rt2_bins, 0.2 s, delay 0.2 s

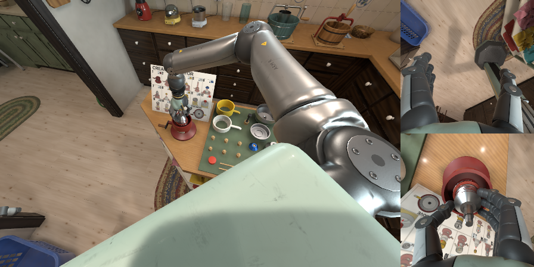R 607 -178 145, 1 3 -100, 4 100 3, 50, tips 0 -34 145, 23 27 146, 0 34 147, -23 28 147. L 348 439 364, 0 0 -100, 0 -100 0, 126, tips 0 76 145, 23 -74 147, 0 -74 147, -23 -74 147. Base. Head -29 57. Camera 116 -32 739, 47 -26 -84, -48 -88 0

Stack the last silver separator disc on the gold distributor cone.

0 128 128 128 128 128 128 147 128 127 128 128 129 128 128 129 128 128 129 128 128 128 128 128 128 128 0 128 128 128 128 128 128 128 128 128 128 128 128 128 128 128 128 128
